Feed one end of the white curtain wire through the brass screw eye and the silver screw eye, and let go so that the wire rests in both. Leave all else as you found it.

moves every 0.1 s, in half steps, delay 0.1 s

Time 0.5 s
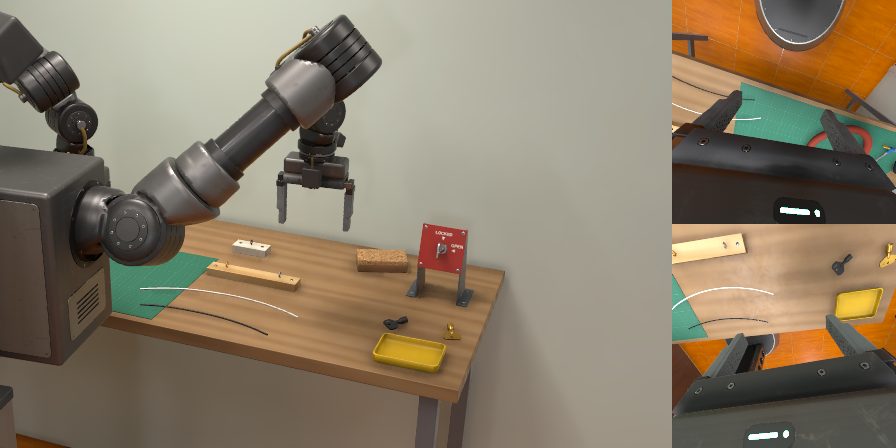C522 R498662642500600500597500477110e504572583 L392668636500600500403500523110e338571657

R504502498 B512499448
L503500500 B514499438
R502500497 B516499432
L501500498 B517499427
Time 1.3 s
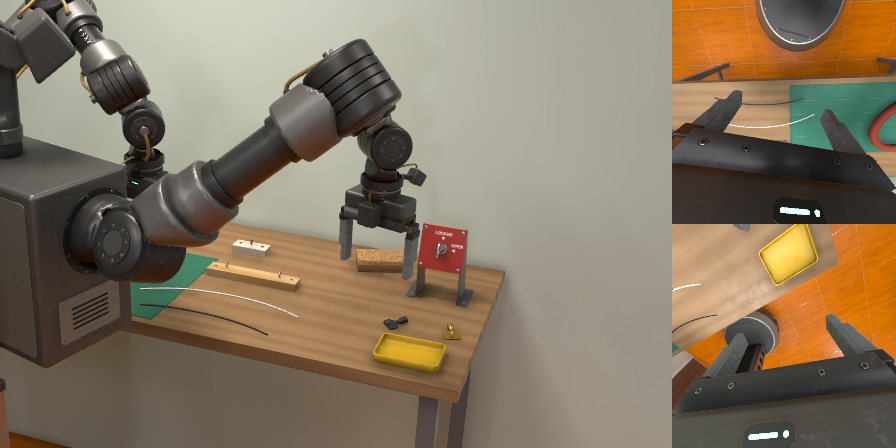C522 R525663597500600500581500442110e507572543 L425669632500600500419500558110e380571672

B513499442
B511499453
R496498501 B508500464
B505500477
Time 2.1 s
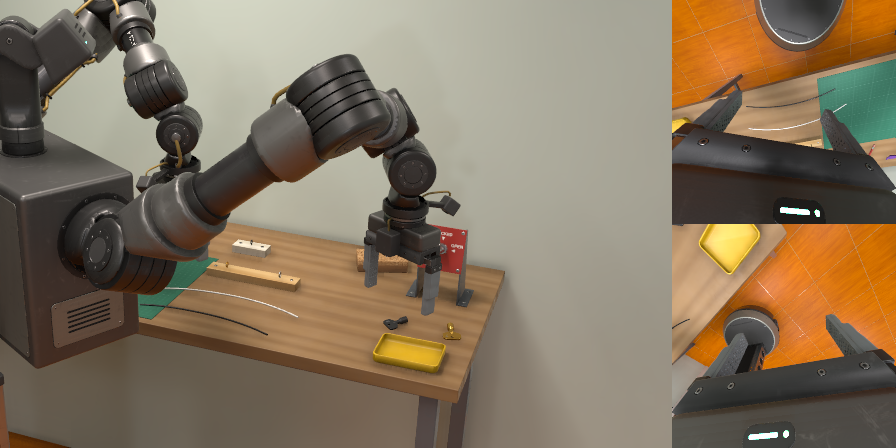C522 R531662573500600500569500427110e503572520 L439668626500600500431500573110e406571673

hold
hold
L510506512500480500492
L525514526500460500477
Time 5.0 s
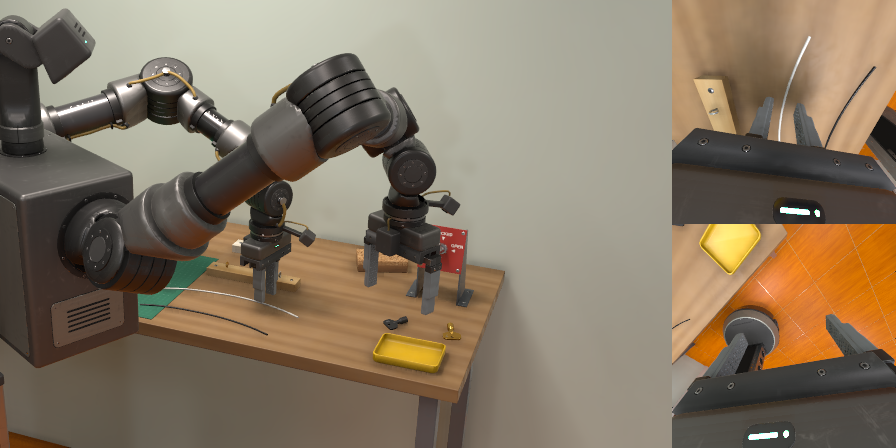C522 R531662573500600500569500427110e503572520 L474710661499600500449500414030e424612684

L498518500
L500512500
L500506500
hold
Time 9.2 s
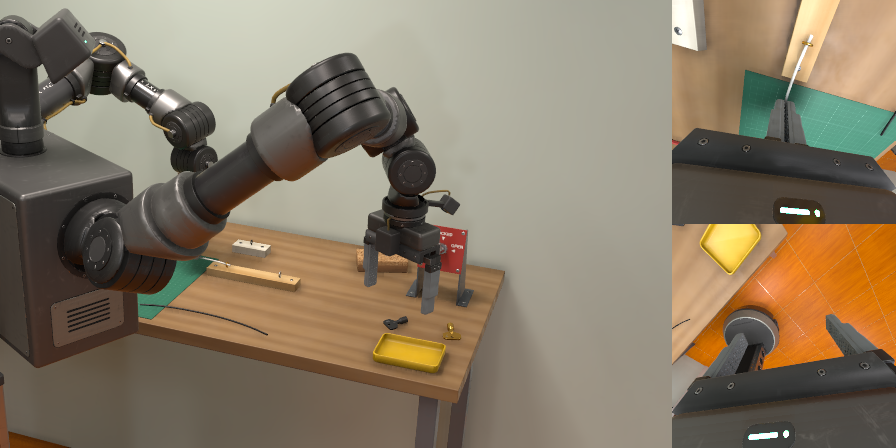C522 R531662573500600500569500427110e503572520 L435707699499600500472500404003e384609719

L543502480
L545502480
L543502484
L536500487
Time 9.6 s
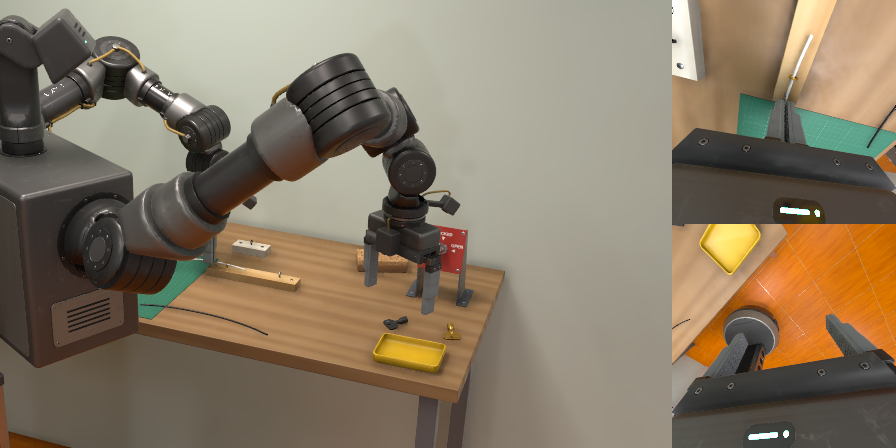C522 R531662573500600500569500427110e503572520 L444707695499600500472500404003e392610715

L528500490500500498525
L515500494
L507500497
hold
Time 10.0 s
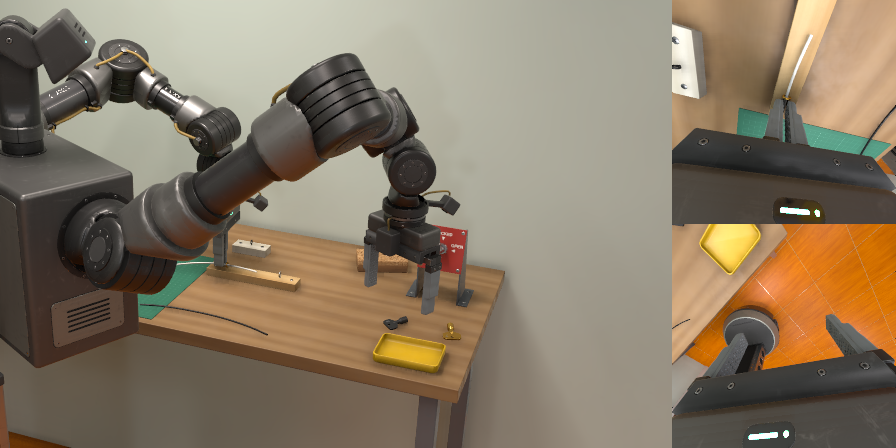C522 R531662573500600500569500427110e503572520 L449707694500600500473500404012e397611712

hold
hold
L502500500
L515500496500504500500e514494488
L528500490500508500500
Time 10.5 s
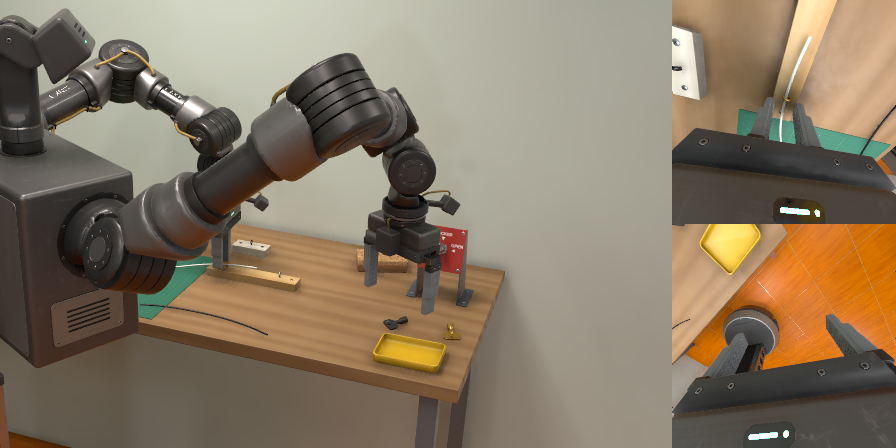C522 R531662573500600500569500427110e503572520 L449707693500600500472500404028e397611712

L530500488502508500500
L526500490500506500500
L515500494
hold
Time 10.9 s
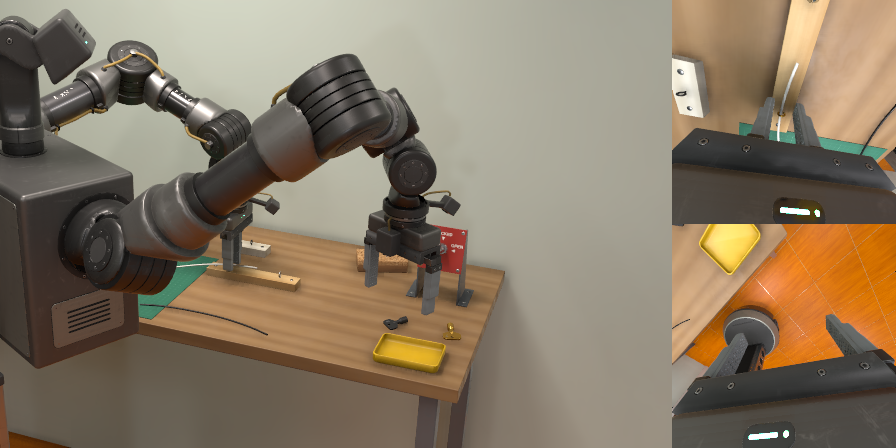C522 R531663573500600500569500427110e503572520 L455707691500600500467500405028e402610708

hold
hold
L500500500500500500472
hold
hold
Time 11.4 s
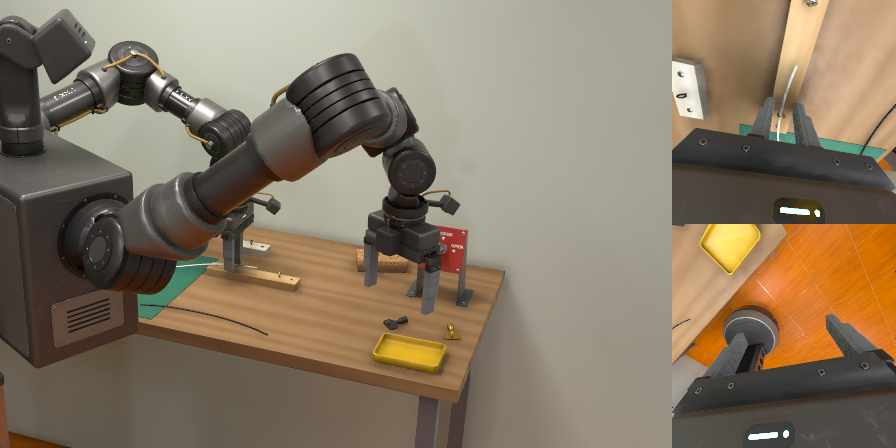C522 R531662573500600500569500427110e503572520 L456707691500600500467500405028e403610708

hold
hold
hold
L502500498
L513500496502502502500
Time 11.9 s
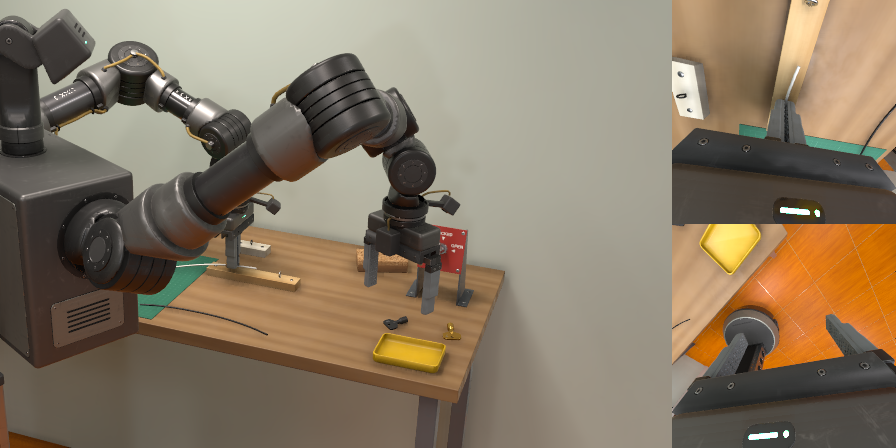C522 R531662573500600500569500427110e503572520 L456707691500600500467500405003e403610708

L525500494503502505500
L536500491503500507500
L540500490503500508500
L534500491503500507500
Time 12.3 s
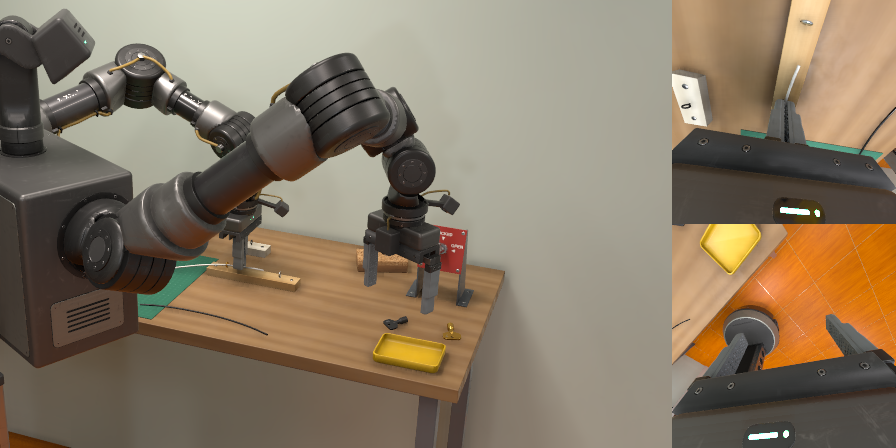C522 R531662573500600500569500427110e503572520 L460708690497600501467500406003e409611703

L523498495503500505500
L512498498
hold
hold
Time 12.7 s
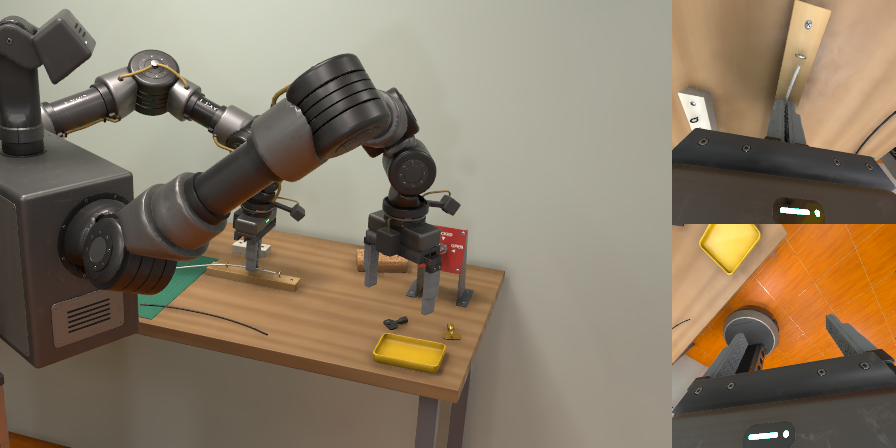C522 R531662573500600500569500427110e503572520 L466707689493600503466500406003e415612696

L502502500
L504502501
L506502499
L508500497
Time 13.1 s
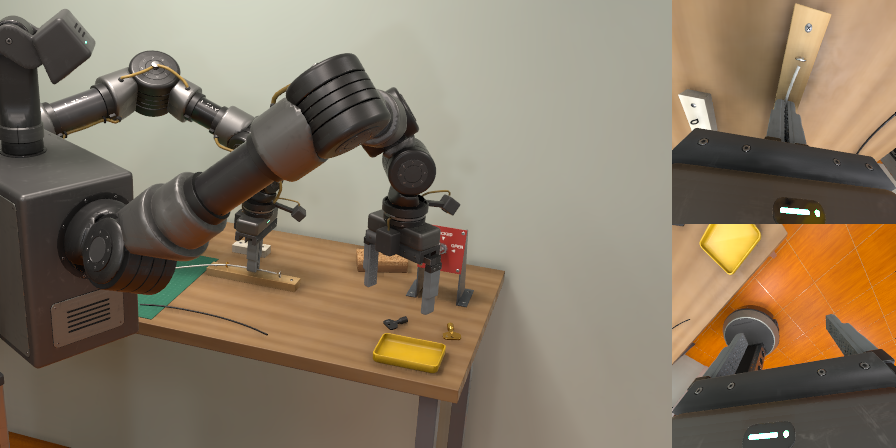C522 R531662573500600500569500427110e503572520 L466708689493600503467501406003e416612696

L511500496
L513500494
L517500492
L520500489
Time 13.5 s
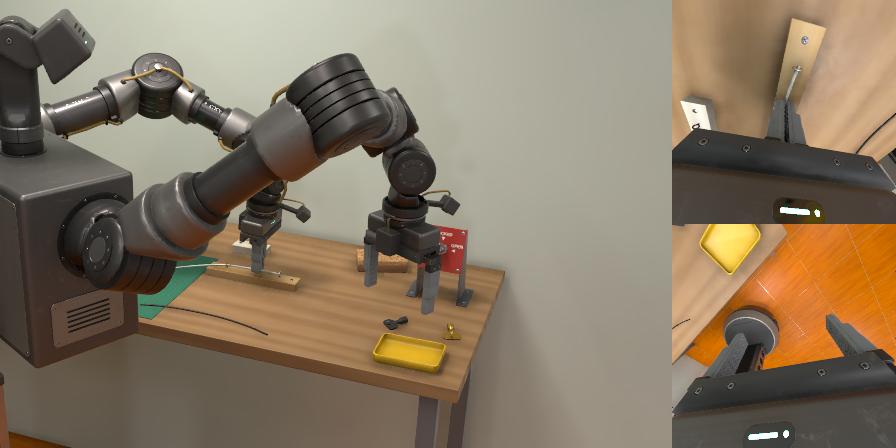C522 R531662573500600500569500427110e503572520 L469708688493600503467501406003e417613694

L526500488
L530500488
L528500488
L522500491
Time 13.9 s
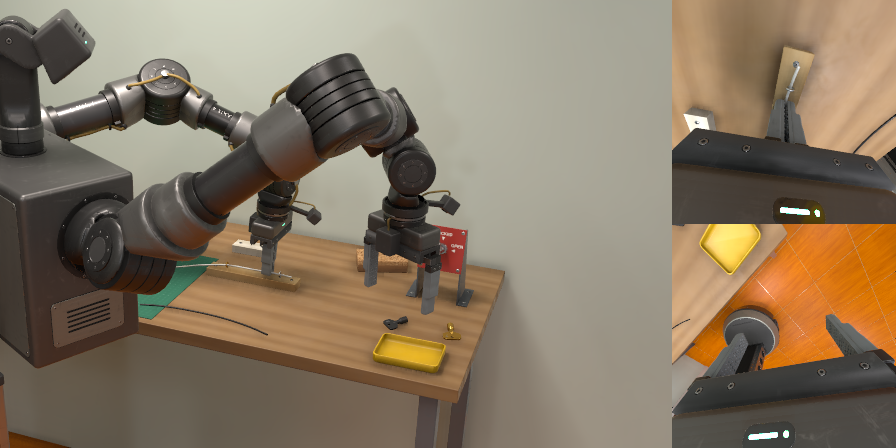C522 R531662573500600500569500427110e503572520 L475708685493600503467500406003e422614688

L513498496
L504498499
hold
hold
L500500500500500500526
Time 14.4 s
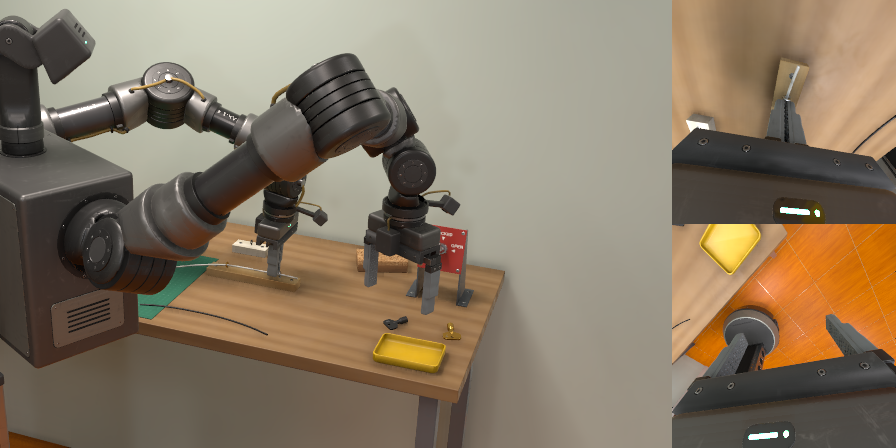C522 R531662573500600500569500427110e503572520 L477708684493600503466501406003e424615685

hold
hold
hold
hold
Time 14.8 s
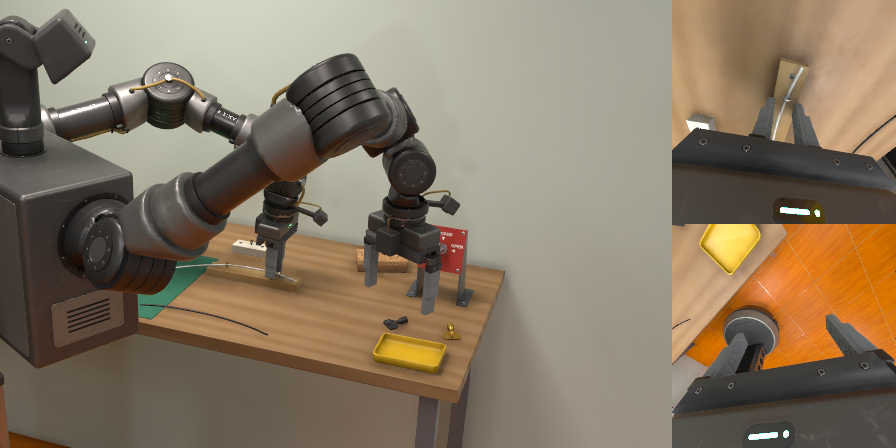C522 R531662573500600500569500427110e503572520 L477708684493600503466501406029e424615685

hold
L498490500
L498472502
L492452501499500496509
L482436495497500493500
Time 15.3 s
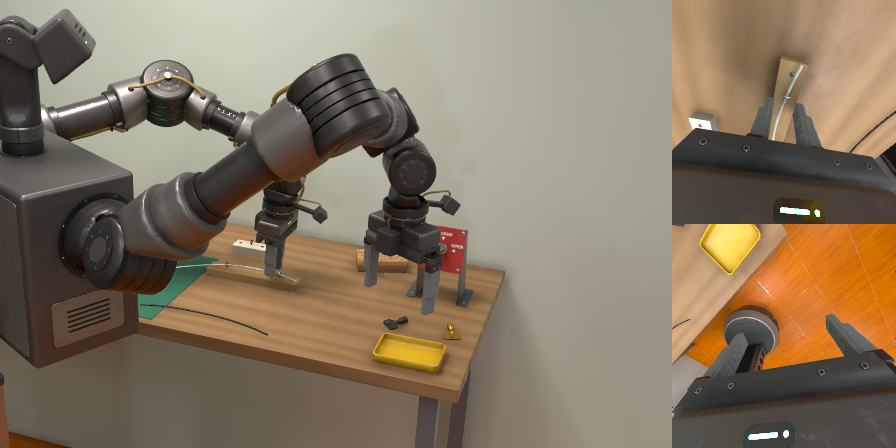C522 R531663573500600500569500427110e503572520 L477705684493600503466501406029e424613685

L475430492497500493517
L469432489497500493500
L469444489497500495504
L477458493
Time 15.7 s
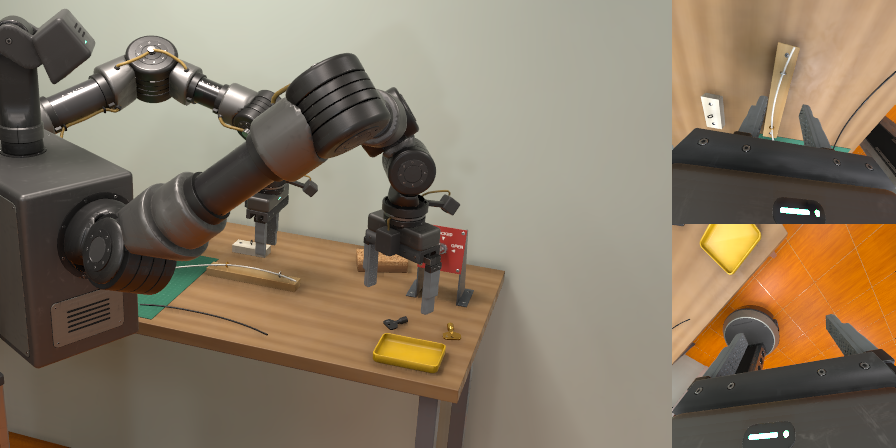C522 R531662573500600500569500427110e503572520 L472691683498600502467501406046e415603692

L486476496498498500500
L494490497
hold
L500500500
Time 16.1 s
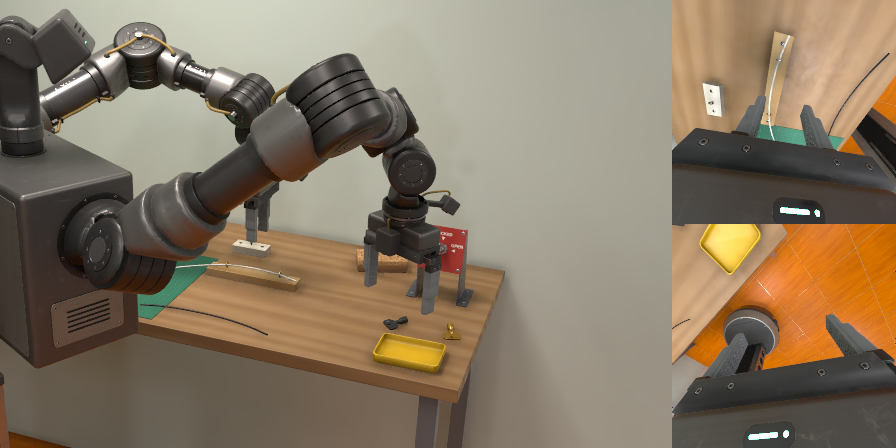C522 R531662573500600500569500427110e503572520 L469685682499600500467500405050e411598695

hold
hold
hold
hold
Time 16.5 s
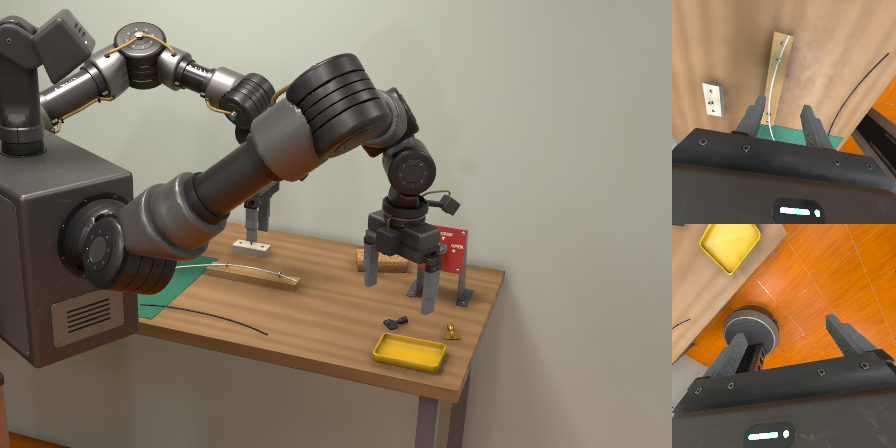C522 R531662573500600500569500427110e503572520 L469685682499600500467500405050e411598694

hold
hold
hold
hold
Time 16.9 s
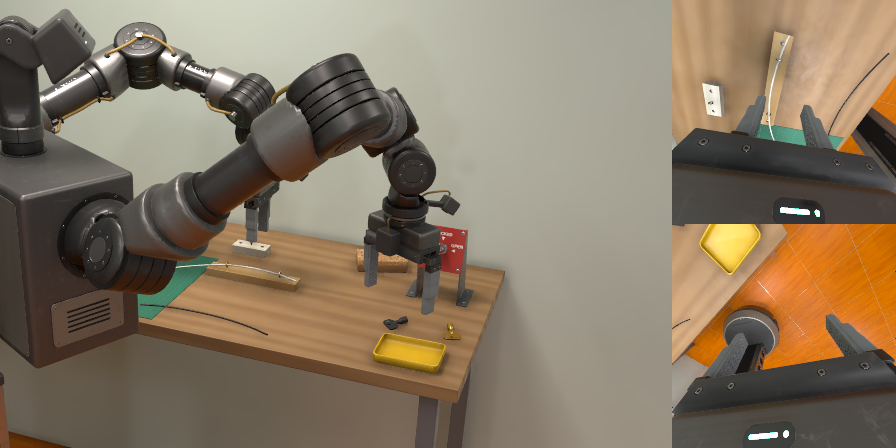C522 R531662573500600500569500427110e503572520 L469685682499600500467500405050e411598694

done
